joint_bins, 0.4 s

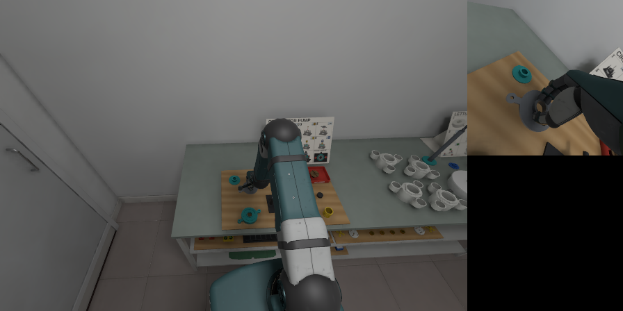R joints 6 62 106 -25 0, 598 -41 851, 0 0 -100, 100 -10 0, 25, tips 15 26 124, 24 66 126, 6 67 125. Torso joints 787. Camera 19 158 1739, 67 -12 -73, -18 -98 0

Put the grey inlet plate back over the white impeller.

139 82 158 144 129 29 128 128 128 128 128 128 128 128 128 128
